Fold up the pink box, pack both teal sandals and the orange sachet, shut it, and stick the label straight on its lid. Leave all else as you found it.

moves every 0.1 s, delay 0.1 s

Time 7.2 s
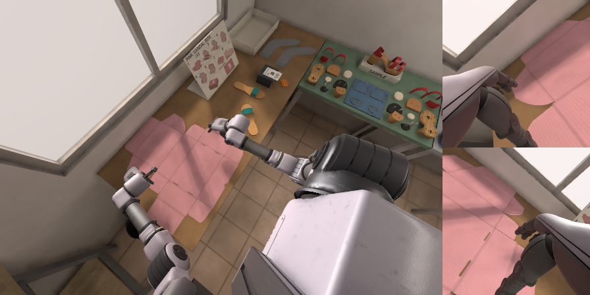C568 R497700350500600500417500555096t515488623i526605624m505606625r484606622l460602603e579647285 L398708293499600499584500445096t515512623i526395624m505394625r484394622l460398603e464636215

hold
R506497509507505502500 L491505484499493505500
R516492522517513506500 L476514460497483513500
R519488521522514509500 L467516442497478520500
R513483512523509512500 L464509438499479524500
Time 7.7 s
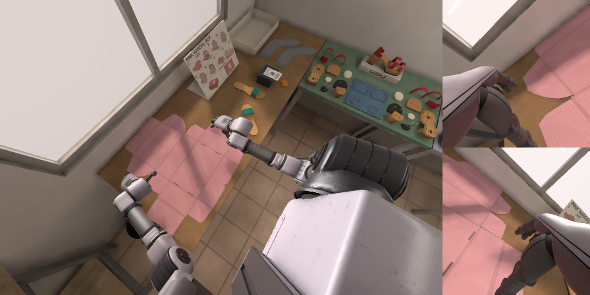C568 R502697358494598520426482565096t515488623i526605624m505606625r484606622l460602603e585646281 L389712279484599495592513463096t515512623i526395624m505394625r484394622l460398603e468639210

R504481496521500513500 L465498441501482526500
R498484481517492512500 L469491444503486526500
R484481470512484515500 L474484449504490525500
R466473463507475520500 L479479455505494524500
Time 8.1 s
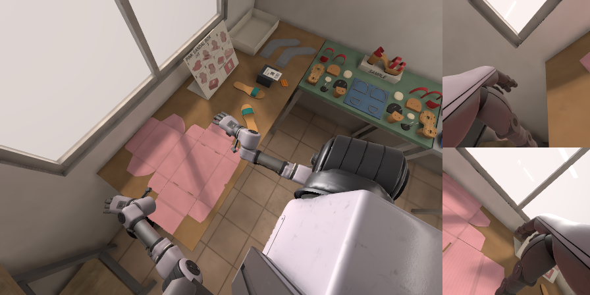C568 R500688353472587542428453550096t515488623i526605624m505606625r484606622l460602603e594643274 L375709255451587492586547484096t515512623i526395624m505394625r484394622l460398603e475645201

R455463463506471522500 L482474460505497524500
R451452469507471520500 L486469462505500524500
R450447471509472517500 L489465463506503525500
R456451467509472512500 L493465465505506524500
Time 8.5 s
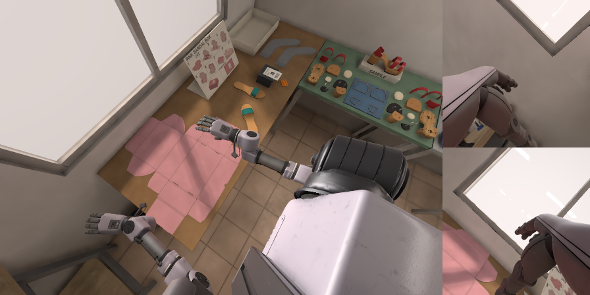C568 R478669338435569531431429513096t515488623i526605624m505606625r484606622l460602603e591644277 L368695238424565499565576489096t515512623i526395624m505394625r484394622l460398603e482649192

R463460462508472508500 L497465468503509522500
R470470458507471503500 L504464475502513520500
R478481459506471498500 L510465484502517517500
R486491461505472493500 L517468494501521514500
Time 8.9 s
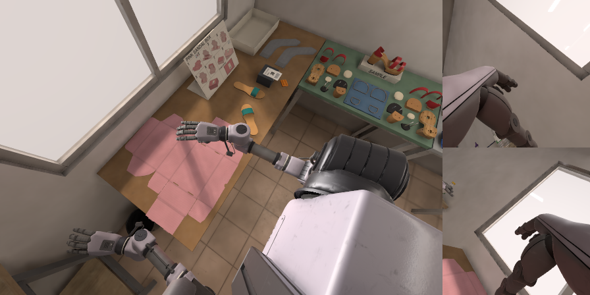C568 R465656320424564508436426477096t515488623i526605624m505606625r484606622l460602603e584645285 L368679228410541517538591483096t515512623i526395624m505394625r484394622l460398603e488651182

R492499464505474489500 L523472502499523511500
R498508470506477484500 L530479509497525506500
R504515478506480479500 L535486513495527502500
R510519487506484475500 L540495516493527497500
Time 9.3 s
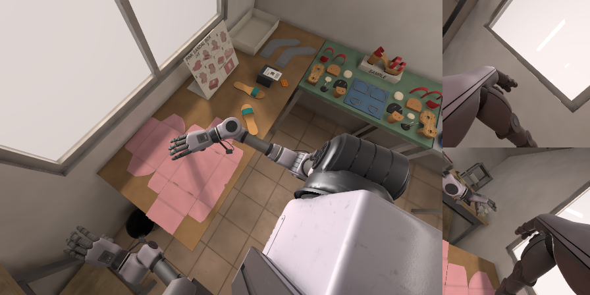C568 R464658307437577492434441453096t515488623i526605624m505606625r484606622l460602603e579646291 L379670231416534543523593471096t515512623i526395624m505394625r484394622l460398603e493651174

R515521496507488473500 L544504517491526493500
R519522505507493471500 L549514516488524489500
R522521513508497469500 L548511517488524490500
R525518522509502467500 L539485525493528498500
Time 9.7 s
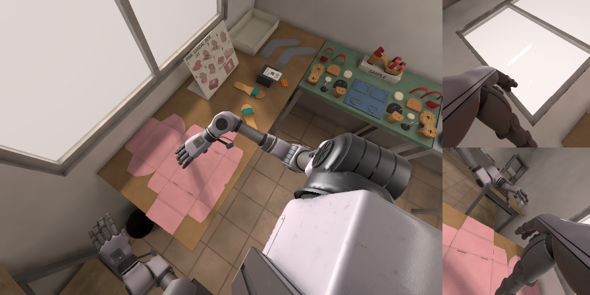C568 R474670308480598496424482437096t515488623i526605624m505606625r484606622l460602603e571644301 L402674240444553564518583447096t515512623i526395624m505394625r484394622l460398603e499650162

R523512524509506471500 L531462531497532505500
R513505516506504483500 L531461530495533506500
L535476521489531503500
L535490511483529500500
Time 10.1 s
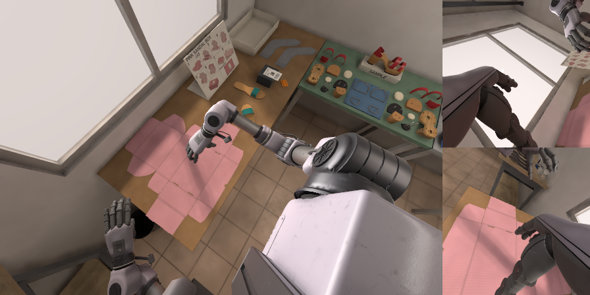C568 R481673315507600505420509441096t515488623i526605624m505606625r484606622l460602603e567643305 L417660253473558577486577437096t515512623i526395624m505394625r484394622l460398603e489649158

L530500502477526498500
L523509492472521497500
R500500500 L516516483467515496500
L506520473463508496500
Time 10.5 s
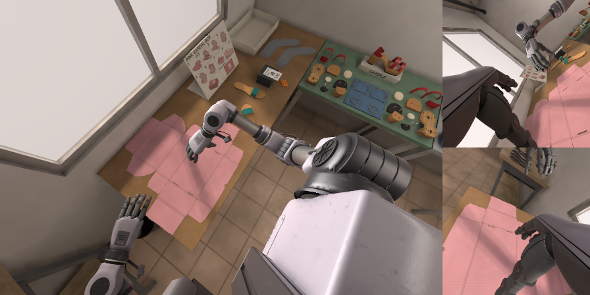C568 R481673315507600505420509441096t515488623i526605624m505606625r484606622l460602603e567643305 L429665249496585553467549419096t515512623i526395624m505394625r484394622l460398603e478647155

L496520464460501497500
L486517457459493498500
L482513458463489500500
L488506475479492501500
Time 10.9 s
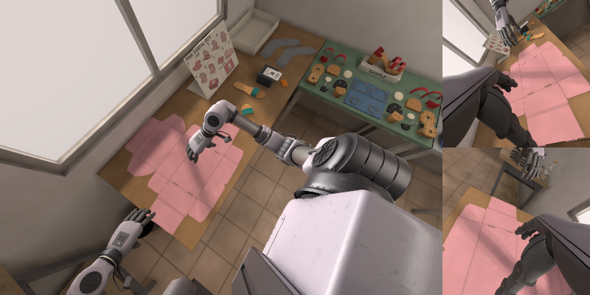C568 R481673315507600505420509441096t515488623i526605624m505606625r484606622l460602603e567643305 L424673231498600498474498403096t515512623i526395624m505394625r484394622l460398603e467643152

L497501492492497500500
hold
hold
hold
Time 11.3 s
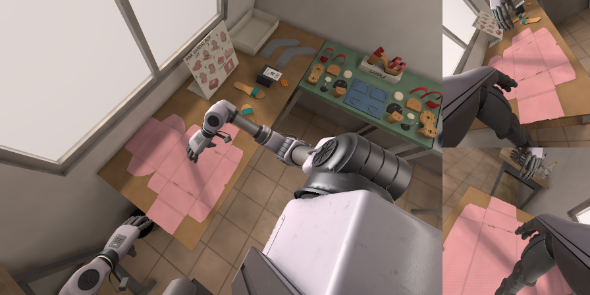C568 R481673315507600505420509441096t515488623i526605624m505606625r484606622l460602603e567643305 L424673228498600491477491403096t515512623i526395624m505394625r484394622l460398603e466643153

hold
Lt509495502i500496498m500499500
Lt540471500i501488494m500489498r500495499l500499499
Lt558440485i503472483m500473493r499485494l499495497
Lt545417465i504465474m500466486r498477489l497487490
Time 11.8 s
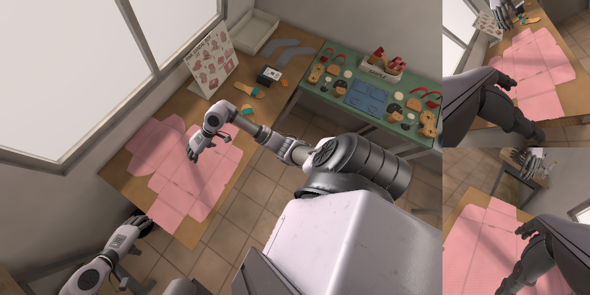C568 R481673315507600505420509441096t515488623i526605624m505606625r484606622l460602603e567643305 L424673228498600491477491403087t557483622i527383619m505380623r483387620l460398603e466643153

Lt503415454i503473477m500473485r497475484l496482485
Lt481443466i501488488m500486489
Li501495494m500490491r499490491
Lt488492497m500493493r499492492l499497497
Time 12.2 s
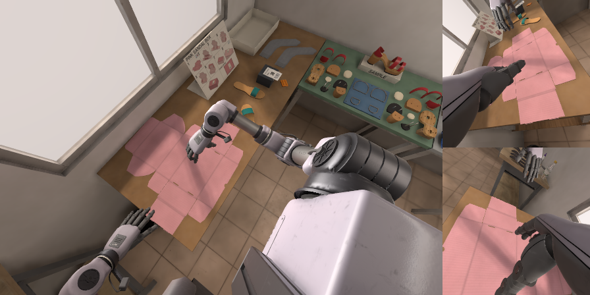C568 R481673315507600505420509441096t515488623i526605624m505606625r484606622l460602603e567643305 L424673228498600491477491403029t561399575i530359600m505351607r481362604l456380589e466643153

Lt494497499l499498497
Rt509505502i500504498m500501500 Lr500496496
Rt540530500i501512494m500511498r500505499l500501499
Rt558560485i503528483m500524495r499515494l499505497
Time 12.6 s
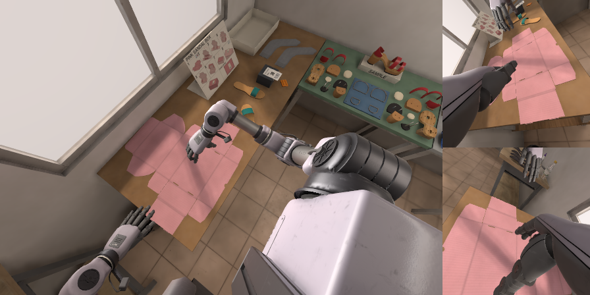C568 R481673315507600505420509441096t522491624i526606624m505607625r484607622l460602603e567643305 L424673228498600491477491403028t555396574i530359600m505347602r480355597l456380589e466643153

Rt545582464i504535474m500537484r498523488l497513490
Rt503584454i503527477m500532480r497525484l496518485
Rt481556467i501512488m500514489r498519487
Ri501505494m500508491r499513489
